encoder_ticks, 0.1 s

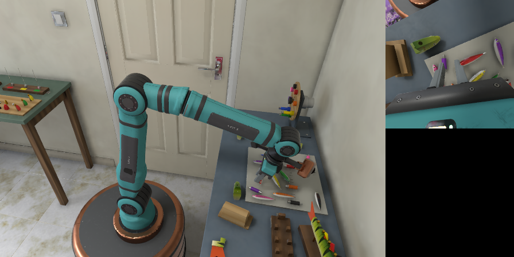R joints -1 3 104 5 89 8, 615 29 76, -29 9 -95, 15 99 5, 24. Base. Camera 518 -733 875, -18 77 -61, 97 22 0
2038,2085,3231,2108,3066,2143,24,0,0,2048

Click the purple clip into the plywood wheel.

2060,2091,3255,2109,3048,2220,24,0,0,2048
